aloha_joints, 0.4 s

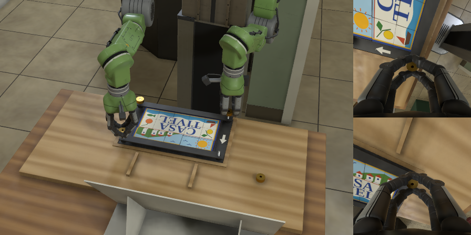R joints -13 -6 61 45 136 125 -154, 516 -94 69, 0 0 -100, 55 -84 0, 0, tips 19 -3 146, 18 3 146, -18 4 146, -18 -2 146. L joints -4 -27 23 121 111 158 137, 318 180 69, 0 0 -100, -93 -37 0, 0, tips 19 4 146, 18 -3 146, -18 -3 145, -18 4 145. Torso joints 810. Base. Camera 1394 403 1004, -70 -26 -66, -35 94 1
[-0.076, -0.473, 0.402, 2.106, 1.940, 2.760, 2.390, 0.00, 0.019, 0.004, 0.146, 0.018, -0.003, 0.146, -0.018, -0.003, 0.145, -0.018, 0.004, 0.145, -0.232, -0.106, 1.067, 0.790, 2.378, 2.182, -2.683, 0.00, 0.019, -0.003, 0.146, 0.018, 0.003, 0.146, -0.018, 0.004, 0.146, -0.018, -0.002, 0.146, 0.810, 0.000, 0.000, 0.000]

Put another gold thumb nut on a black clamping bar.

[-0.076, -0.457, 0.362, 2.105, 1.998, 2.694, 2.794, 0.00, 0.018, -0.009, 0.140, 0.018, 0.015, 0.135, -0.018, 0.016, 0.135, -0.018, -0.015, 0.135, -0.231, -0.106, 1.030, 0.813, 2.401, 2.148, -2.598, 0.00, 0.018, -0.003, 0.146, 0.018, 0.003, 0.146, -0.018, 0.005, 0.146, -0.018, -0.003, 0.146, 0.808, 0.000, 0.000, 0.000]
